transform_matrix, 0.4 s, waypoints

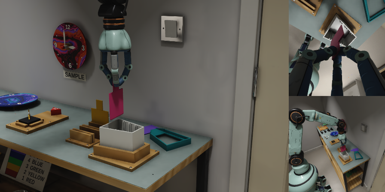R 446 -103 225, 0 -2 -100, -9 -100 2, 0, tips 0 -8 145, 5 4 145, -5 4 145. Base. Camera -447 -603 472, 87 40 -27, 42 -91 -1
matrix: 0.996 -0.086 -0.004 0.446 -0.086 -0.996 -0.017 -0.103 -0.002 0.018 -1.000 0.225; gripper: 0.000; thumb: 0.000 -0.008 0.145; index: 0.005 0.004 0.145; middle: -0.005 0.004 0.145
base: 0.000 0.000 0.000

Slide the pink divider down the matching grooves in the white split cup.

matrix: 0.986 -0.166 -0.005 0.441 -0.166 -0.986 -0.018 -0.127 -0.002 0.018 -1.000 0.218; gripper: 0.047; thumb: 0.000 0.024 0.120; index: -0.031 -0.018 0.105; middle: 0.030 -0.018 0.105
